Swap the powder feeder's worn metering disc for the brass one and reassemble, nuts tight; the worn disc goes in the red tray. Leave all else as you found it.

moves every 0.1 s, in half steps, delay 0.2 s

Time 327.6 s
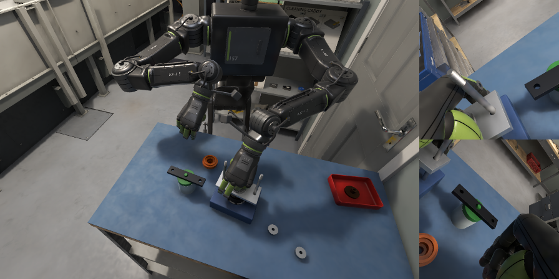C548 R486627369485599507460500408000t521544580i518548625m506543574r490540566l477539560e430593408 L515638329484598507541500591036t515478623i524424625m506430623r490457556l478458551e599585388

L501498502i499499500
L501502502t501500500
L502506503t501500500
L502508503
L501508502
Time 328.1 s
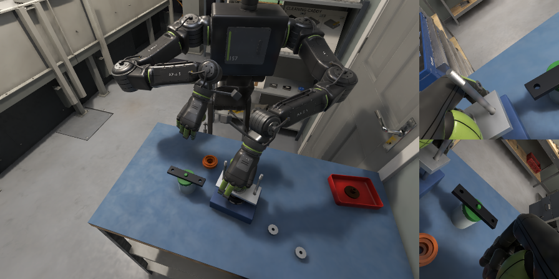C548 R486627369485599507460500408000t521544580i518548625m506543574r490540566l477539560e430593408 L515639329484598507541500591038t515479623i523423625m506428623r490457556l478458551e599585388

L501508502t500500499i501500500
L502508503
L502508503
L502506503t499500500
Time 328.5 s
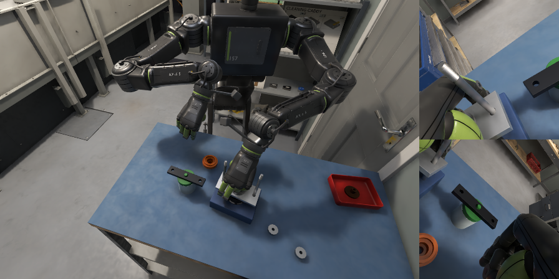C548 R486627369485599507460500408000t521544580i518548625m506543574r490540566l477539560e430593408 L515641329484598507541500591039t515479623i523423625m506428623r490457556l478458551e598586388

L502504503
L502502503
hold
hold
